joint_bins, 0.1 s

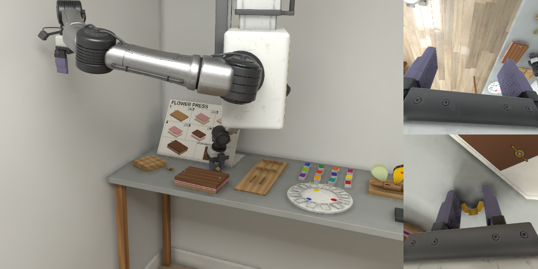R joints -47 55 1 99 30 -46 -97, 162 -566 16, 12 -22 -97, -88 -48 0, 35. L joints 99 7 -79 67 -86 101 45, 595 -18 560, 4 -6 -100, -27 -96 5, 94. Torso joints 682. Base. Camera -1 1304 774, 12 -95 -30, -99 -13 1

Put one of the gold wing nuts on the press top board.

127 126 129 129 122 128 129 91 128 128 128 128 128 128 128 255 128 128 128 128
